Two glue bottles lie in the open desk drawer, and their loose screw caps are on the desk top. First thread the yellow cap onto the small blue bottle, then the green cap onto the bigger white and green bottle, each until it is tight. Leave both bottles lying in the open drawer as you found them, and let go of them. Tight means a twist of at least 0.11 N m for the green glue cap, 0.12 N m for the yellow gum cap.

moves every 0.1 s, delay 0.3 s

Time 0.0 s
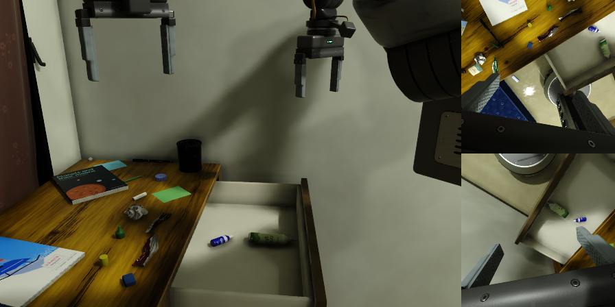C519 R552540468500600500421500439110e609456490 L465519394500600500579500561110e495439339

hold
R500502500 L500502500
R500506500e500507500 L500506500e500507500
R500513500e500514500 L500513500e501514500
R500520500e500520500 L500520500e501520500
R500525500e500524501 L500525501e499523500
R500529500e499526502 L500529500e497526499
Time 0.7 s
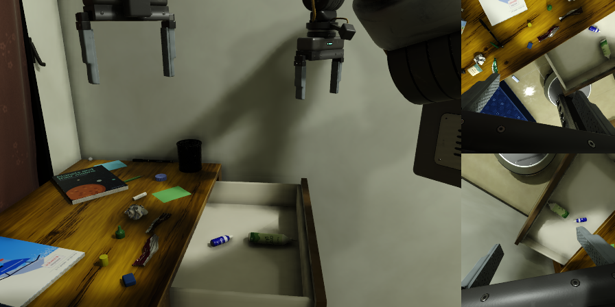C519 R552541468500600500421500439110e609457491 L465521394500600500579500561110e495440339

R500526500e499525501 L500526500e498525499
R501523500e500523500 L500523500e500523500
R501521500e501522500 L501521500e501522500
R501522500e500522500 L501521500e500522500
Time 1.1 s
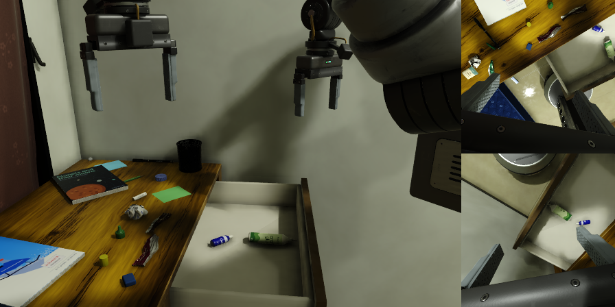C519 R552552468500600500421500439110e609466491 L465531394500600500579500561110e495449339

R500522500e500522500 L501522500e500522500
R500522500e500522500 L500522500e500522500
R500522500e500522500 L500522500e500522500
R500522500e500522500 L500522500e500522500
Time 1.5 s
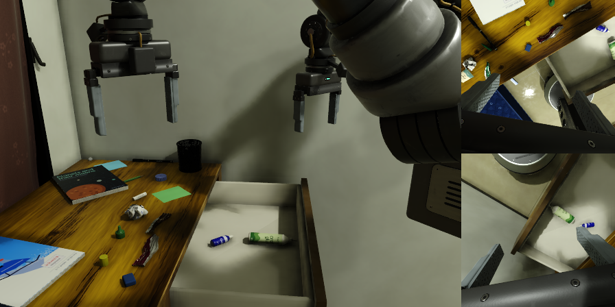C519 R552561468500600500421500439110e609476491 L465540395500600500579500561110e495459339

R500522500e500522500 L501522500e500522500
R500521500e500521500 L500521500e500522500
R500519500e501520499 L500519500e501521500
R501514500e502517498 L500514500e503518500
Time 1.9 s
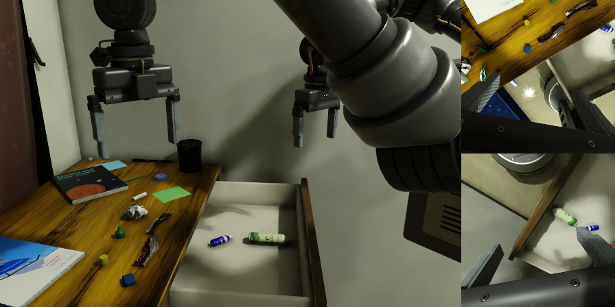C519 R552570468500600500421500439110e609485491 L465550395500600500579500561110e495468339

R501507500e502510498 L500507500e503511500
hold
R500500500 L501500500
hold
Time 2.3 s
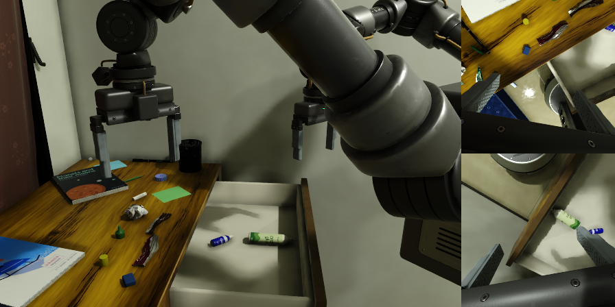C519 R552577468500600500421500439110e609493491 L465556395500600500579500561110e495476339

hold
hold
R493506500498506502460e498502501 L495507502500499500460
R484514500496514504460e496507503 L489516504500497500460
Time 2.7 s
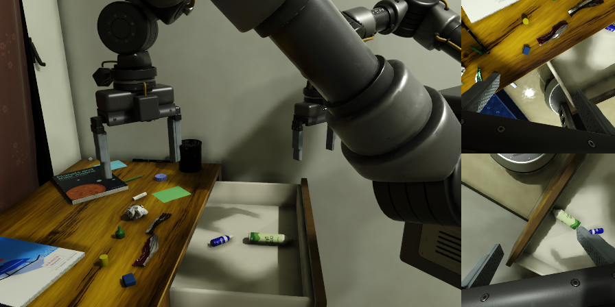C519 R552577468500600500421500439110e609494490 L465557395500600500579500561110e495477339

R470526500493526507460 L479531508500494500460
R459535500489535510460 L471543511500492500460
R451541501485541511462 L465550513500490500460
R448543501482544510500 L464553514500489500464
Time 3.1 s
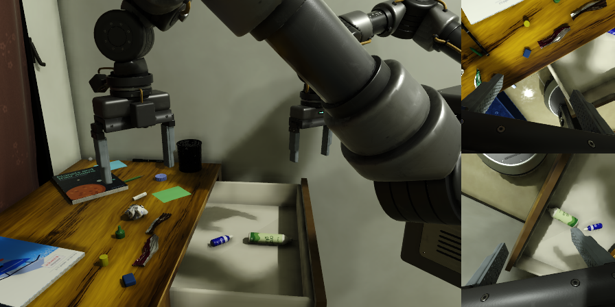C519 R548580468496600497414495450087e609495491 L462561396500600500577500563093e494478340

R448543500480545509500 L465551513500490501500
R448543500478544508500 L468548512501491501500
R447543500475543506500 L475537509501493501500
R448542501473541505500 L483525506501495501500
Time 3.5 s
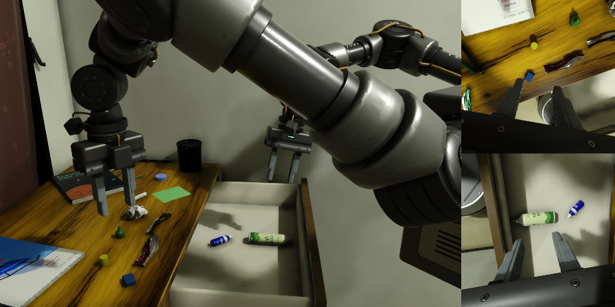C519 R529597469478596483403479507042e603514498 L448581401501600499568500573036e484489350

R454538501474536503500 L491511504
R462531501477530502500 L497503501500499500500
R474521500484521502500
R486511500492511501500
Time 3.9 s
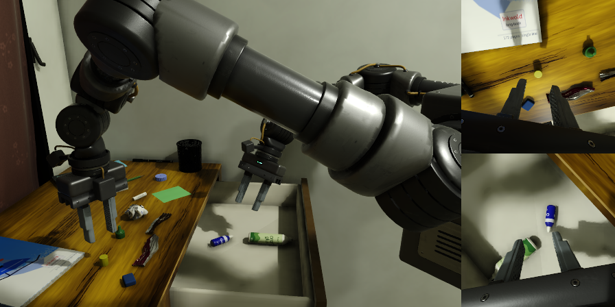C519 R508614469458586470426486565042e598540500 L439594404500600500561500579036e477499358

R494504500497504501500
R498501500499501501500
hold
hold
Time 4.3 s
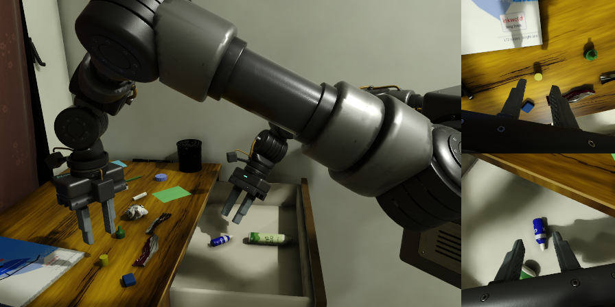C519 R499621469449579466444500583042e596554498 L439595404500600500561500579036e477500359

hold
R494508496 L501511500
R488518492 L501522501
R483526488 L500530501500500501500
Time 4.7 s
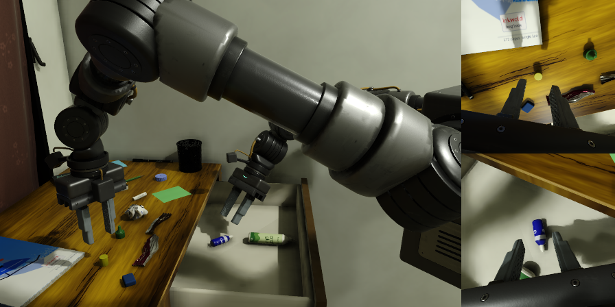C519 R499622469448579466445500583042e596555497 L439595404500600500561500579036e477500359

R482527488 L499530500
R485523490 L500524500
R489517492 L501516500
R493510496 L501508501
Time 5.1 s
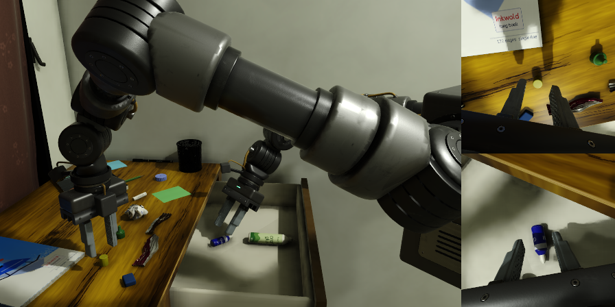C519 R493629466449579466444500583042e591558492 L439603404500600500561500579036e475504360

R497505498
L500500500
hold
R500500500
